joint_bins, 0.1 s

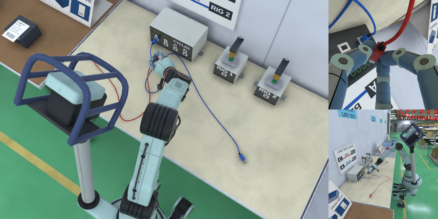R joints -16 11 110 100 39 -158, 539 317 92, 44 80 -42, -23 55 80, 7, tips 0 -20 154, 3 4 141, -8 5 146. Torso joints 49. Base. Camera -175 -239 1355, 37 26 -89, 56 -83 -2

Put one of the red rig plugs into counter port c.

141 132 129 133 145 142 0 128 128 128 128 128 128 128 128 128 128 128 128 128
